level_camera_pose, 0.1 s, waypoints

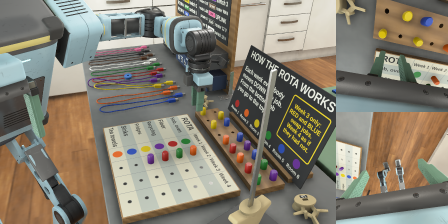R -247 264 357, 0 100 0, -69 0 -72, 110. L 89 488 874, -1 100 -1, 29 0 -96, 30. Base. Camera 1307, -1 51 86, 100 1 0
R438566339500600500431500428110 L522622468499600499529500404030 B500500500

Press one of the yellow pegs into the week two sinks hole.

L528624478499600501528501404030
